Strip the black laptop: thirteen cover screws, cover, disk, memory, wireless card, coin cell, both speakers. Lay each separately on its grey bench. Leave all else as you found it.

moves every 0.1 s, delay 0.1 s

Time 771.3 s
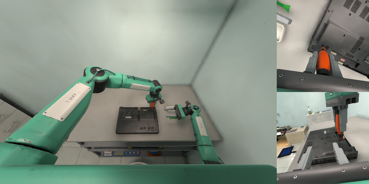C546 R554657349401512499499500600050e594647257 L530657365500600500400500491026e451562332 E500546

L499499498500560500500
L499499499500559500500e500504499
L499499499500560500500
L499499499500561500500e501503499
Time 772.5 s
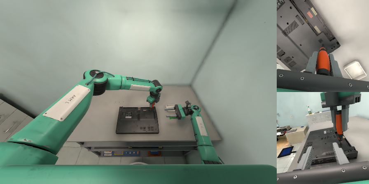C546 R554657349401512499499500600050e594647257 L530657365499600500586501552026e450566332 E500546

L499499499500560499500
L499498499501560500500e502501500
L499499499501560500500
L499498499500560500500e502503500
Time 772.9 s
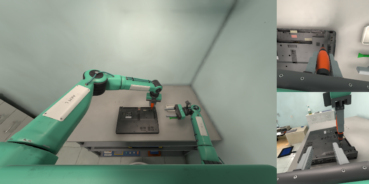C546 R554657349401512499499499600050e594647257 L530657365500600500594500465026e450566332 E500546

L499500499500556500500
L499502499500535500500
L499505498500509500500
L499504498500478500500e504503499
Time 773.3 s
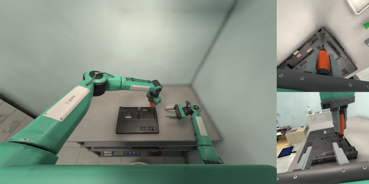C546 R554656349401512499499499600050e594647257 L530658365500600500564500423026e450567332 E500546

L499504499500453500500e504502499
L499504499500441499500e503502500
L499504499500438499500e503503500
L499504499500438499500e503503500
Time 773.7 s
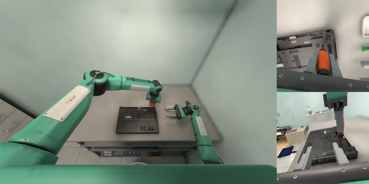C546 R555657349401512499499499600050e594647258 L530658365500600500600500490026e450567332 E500546

L499504499500439500500e503502499
L499504498500438500500e501504499
L499504498500438499500e502503500
L499504498500438499500e502503500
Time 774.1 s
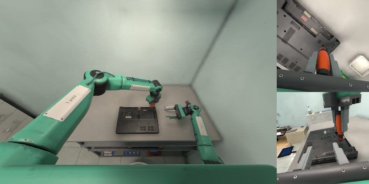C546 R554657349401512499499499600050e594647258 L530658365499600500570500572026e450566332 E500546

L499504499500439499500e503503500
L499504499500438499500e502504500
L499504499500439499500e502504500
L499504499500439499500e503501500
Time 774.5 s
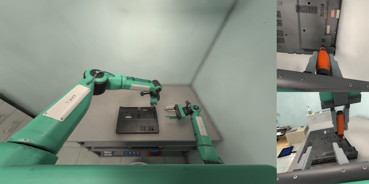C546 R554657349401512499499499600050e594647258 L530658365500600500488500599026e451565333 E500546

L500504499500438500500e504500499
L500504499500438500500e503502499
L499504499501439500500e503503500
L499504499501438499500e501501500
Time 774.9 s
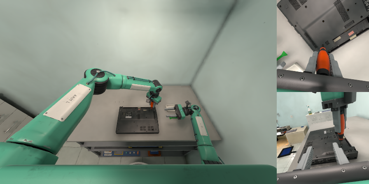C546 R554657349401512499499499600050e594647258 L530658365499600499415500553026e451564333 E500546

L499504499501438499500e502501500
L499504499500438499500e503501500
L499504499500439500500e502501499
L500504499500438500500e504500499
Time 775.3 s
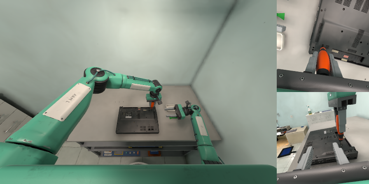C546 R555657349401512499499499600050e594647258 L530658365500600499406500467026e452563333 E500546

L499504499501438500500e503498499
L499504499501438500500e505501500
L499504499501438499500e503500500
L499504499500438499500e505499500
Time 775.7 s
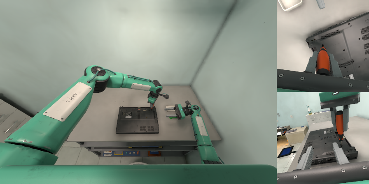C546 R554656349401512499499500600050e594647258 L530657365500600500467500406026e453561333 E500546

L499503499500442500500
L499501499500464500500
L499498499500486500500e501496499
L498497499
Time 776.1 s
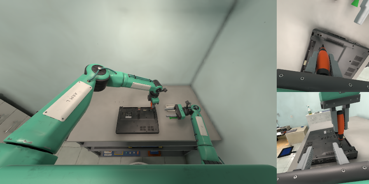C546 R554657349401512499499500600050e594647257 L530658365500600499520499402026e453559332 E500546

hold
hold
hold
L500499499501524500500
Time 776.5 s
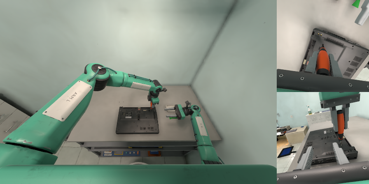C546 R554657349401512499499499600050e594647257 L529658365500600499521500402026e454559332 E500546

L500499499501549500500e500506500
L499499498500559500500
L499498498499560500500e499508500
L498499499500560500500
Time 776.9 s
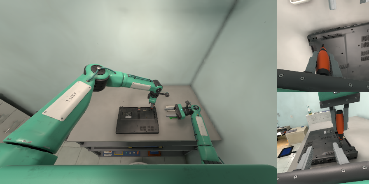C546 R554657349401512499499500600050e594647257 L530657365500600500445500417026e452560332 E500546

L499499499500560499500e499506500
L499499499500560500500
L499499499500560500500e502506500
L499499498500560500500
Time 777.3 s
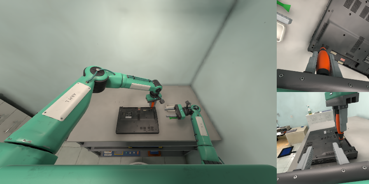C546 R554657349401512499499500600050e594647257 L530657365500600500400500491026e451562332 E500546

L499498499500560500500e499505499
L499499499500560500500
L499499499500560500500e500505499
L499499498500560500500
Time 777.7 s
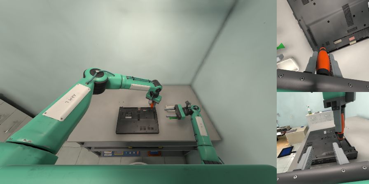C546 R554657349401512499499499600050e594647257 L530658365500600499430501572026e451564332 E500546

L499498499501561500500e501502500
L499499499501560500500
L499499499500560500500e500504499
L499499499500560500500
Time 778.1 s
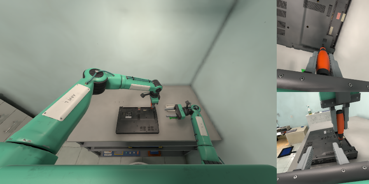C546 R554657349401512499499500600050e594647257 L530657365500600500513500599026e450565332 E500546

L499499499500561500500e500503499
L499499499500560500500
L499498500500560500500e501502499
L499499499500559500500
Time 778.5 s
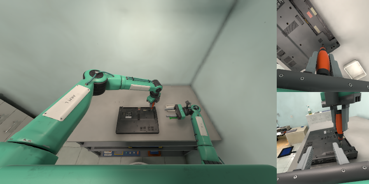C546 R554657349401512499499500600050e594647257 L530657365500600499586501551026e450566332 E500546

L499499499501560500500e502502500
L499499499500560500500
L499498499500560500500e502502500
L499499499500560499500
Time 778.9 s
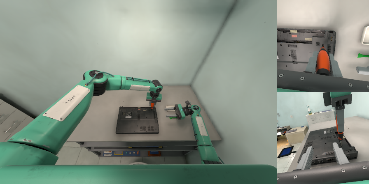C546 R554657349401512499499500600050e594647257 L530657365499600500594501466026e450567332 E500546

L499500499500556499500e501502500
L498503499500536500500
L499504499500510500500
L499504499500478500500
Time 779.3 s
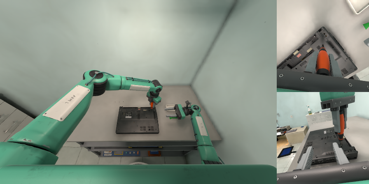C546 R554656349401512499499499600050e594647257 L530658365500600500564500423026e450567332 E500546

L499504499500452500500e503504499
L499504499500441500500e503502499
L499504499500439500500e502502499
L499504498500438500500e501503499
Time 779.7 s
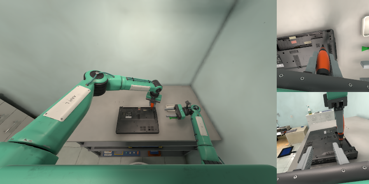C546 R555657349401512499499499600050e594647258 L530658365499600500599501489026e450567332 E500546

L499504498500438500500e501503499
L499504498500438499500e502503500
L499504498500438499500e502504500
L499504499500438499500e503503500
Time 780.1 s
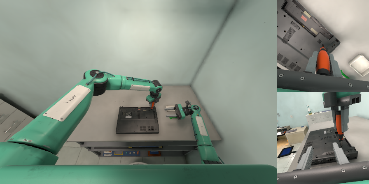C546 R555657349401512499499499600050e594647258 L530658365500600500570500571026e450566332 E500546

L499504499500438499500e503503500
L499504498500438499500e502503500
L499504498500438499500e502502500
L499504499500438499500e503502500
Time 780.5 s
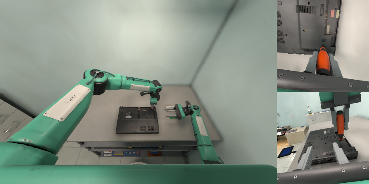C546 R555657349401512499499499600050e594647258 L530658365500600500488500599026e451565333 E500546

L500504499500438499500e504503500
L500504499500439500500e503503499
L500504499500439499500e503502500
L499504499500438499500e502501500
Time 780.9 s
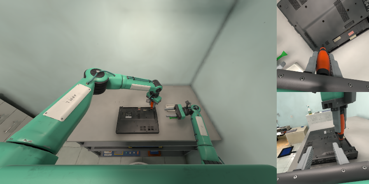C546 R555657349401512499499499600050e594647258 L530658365499600499415500553026e451564333 E500546

L499504499501438499500e502501500
L500504499501438500500e503501499
L500504499500438500500e503501499
L499504499500438499500e502501500
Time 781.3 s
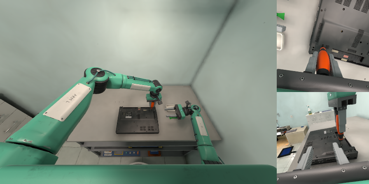C546 R555657349401512499499499600050e594647258 L530658365499600499406499466026e452563333 E500546

L499504499501439499500e502500500
L499504499501439500500e503499499
L499504499500439500500e503501499
L499504499500438500500e503501499
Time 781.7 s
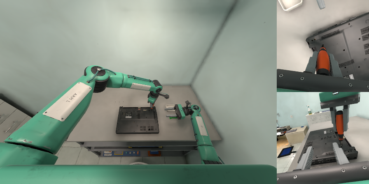C546 R554657349401512499499499600050e594647258 L530658365500600500468500405026e453561333 E500546

L499504499500443500500e504499499
L498502499500463500500e503497499
L498500498
L499499498501497500500
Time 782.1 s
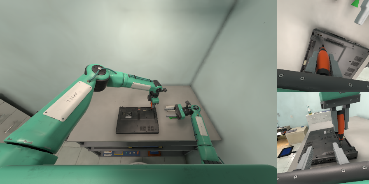C546 R554657349401512499499499600050e594647257 L530659365500600500521500402026e453560332 E500546

hold
L499495499500499500500e504496500
L499491499e503492500
L499489499e502491500
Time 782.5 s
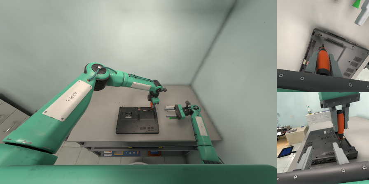C546 R554657349401512499499500600050e594647257 L530656365500600500522500402026e454556332 E500546

L499489499e501493500
L499491499e500496500
L499491499e501497500
Le502499500
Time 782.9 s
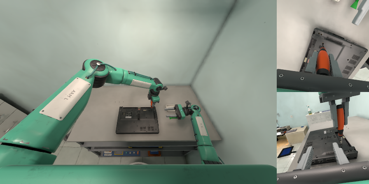C546 R554657349401512499499500600050e594647257 L530652365500600500522500402026e454553332 E500546

hold
hold
hold
L491499502502512500500
L482498506504525501500
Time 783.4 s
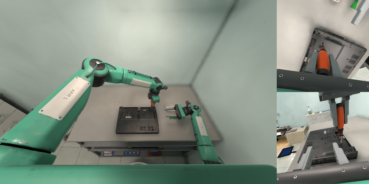C546 R554656349401512499499500600050e594647257 L529652365500600500520500402026e453552332 E500546

L471498510507538503500e481491502
L463499512508549506500e477490502
L459499513509554507500e472491502
L457500514509555507500e467491501
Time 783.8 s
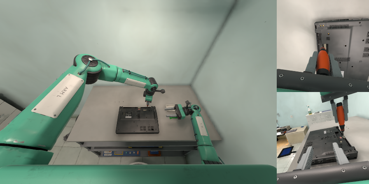C546 R554656349401512499499499600050e594647257 L516652370497599511459509409026e442548333 E500546

L457501514509554510500e463500500
L459501513508553513500e465506499
L459502513508553515500e464506497
L459501514509553516500e463509496
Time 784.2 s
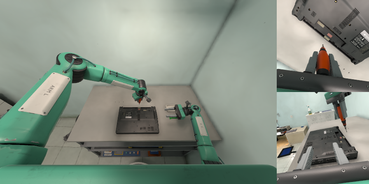C546 R555657349401512499499500600050e595647257 L499653376497596526405506469026e426548332 E500546

L459505514509551517500e461514494
L460510514509548517500e464516493
Re501499503 L464518513508543517500e472521493
L469524513507537517500e477528493
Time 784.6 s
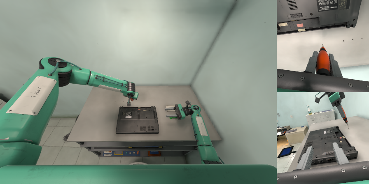C546 R555657349401512499499499600050e595647257 L482657382499592540411481541026e410554329 E500546

L476523510505529514500e484527494
L483517507504520510500e487523494
L491510501503511506500
L497507497
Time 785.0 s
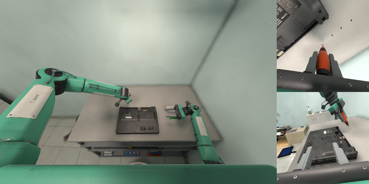C546 R555657349401512499499499600050e595647257 L473666386499589547438463569026e404564327 E500546

L500502497
L500502497
L500501497
L500502496
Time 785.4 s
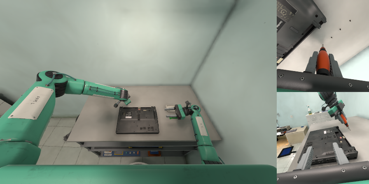C546 R555657349401512499499499600050e595647257 L472667386499588548439462569026e404565327 E500546

L500501495
L500498494
L499494494
L499490494
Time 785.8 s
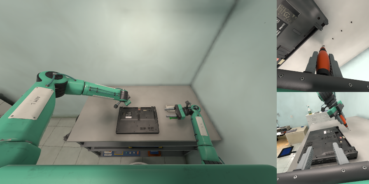C546 R555657349401512499499500600050e595647257 L473668384499588547439462570026e404564326 E500546

L499484495
L500480496
L500479498
L500482498
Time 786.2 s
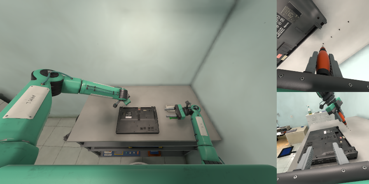C546 R555657349401512499499499600050e595647257 L473661382499588547439462570026e401560326 E500546

L499488499
hold
hold
hold
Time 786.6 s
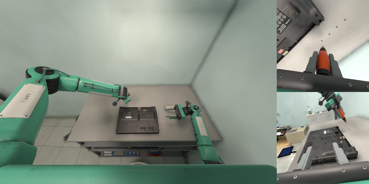C546 R555657349401512499499500600050e595647257 L473657382499588547439462569026e400558326 E500546

L505498494499511504500e507493503
L510498487497523509500e511486505
L516497480495535516500e512490505
L522497475494544520500e518490506
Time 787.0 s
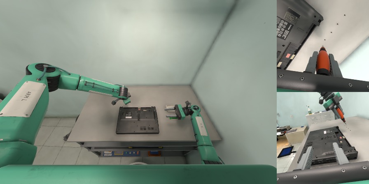C546 R555657349401512499499500600050e595647257 L477657378501590543468459586026e404554327 E500546

L526496473494549522500e521492507
L526497472493550522500e524491507
L526497472493552520500e522495506
L525497473494553518500e520496505
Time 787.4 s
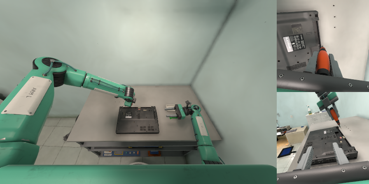C546 R555656349401512499499500600050e595647257 L488655367501594533547471583026e413549330 E500546

L525497473494553516500
L525498473494553515500
L526498472493554514500
L526498473493554513500e530488503
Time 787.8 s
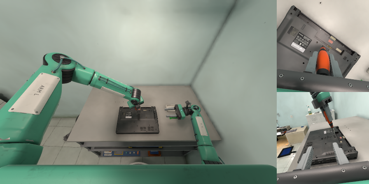C546 R555657349401512499499499600050e595647257 L499655355501597522597493524026e424546332 E500546

L525498473494554511500e528490502
L524497473494554508500e523495501
L524498473494554507500
L525498474494554506500
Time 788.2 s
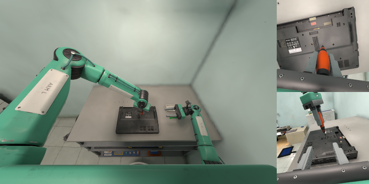C546 R555656349401512499499500600050e595647257 L510654344501599512584505446026e435543333 E500546

L526500473493551505500e523508501
L525503474493545504500e524511501
Re498498503 L521505478495532502500e520512500
L515505484496519501500
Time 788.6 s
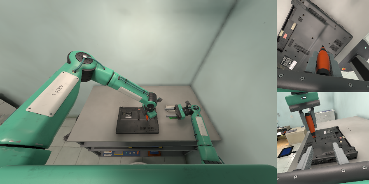C546 R554657349401512499499499600050e594647257 L521657334500600502534502406026e444547333 E500546

L506502491498509500500
L501499497
hold
hold
